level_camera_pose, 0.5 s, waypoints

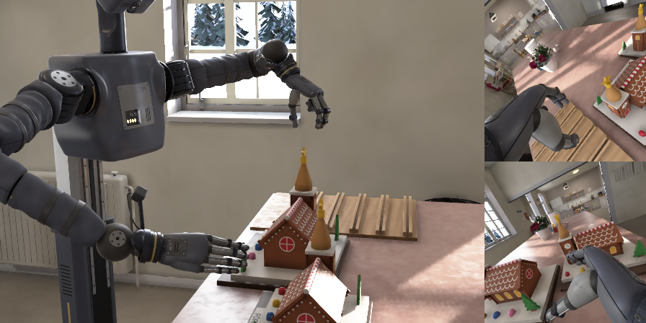R -53 456 1210, 57 44 69, 81 -20 -55, 96, tips 15 -12 123, 21 106 124, 4 106 125, -13 107 122, -28 104 102. L 172 265 1663, 4 100 -4, -81 5 59, 60, tips 14 -9 124, 24 -84 125, 6 -84 125, -10 -40 66, -22 -39 59. Base. Camera 1480, 0 22 98, 100 2 0
R487614553557544569581480445096t500500500i500500500m500500500r500500500l500500500 L543566666504600496419505559060t500500500i500500500m500500500r500500500l500500500 B500500500

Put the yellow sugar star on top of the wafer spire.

done
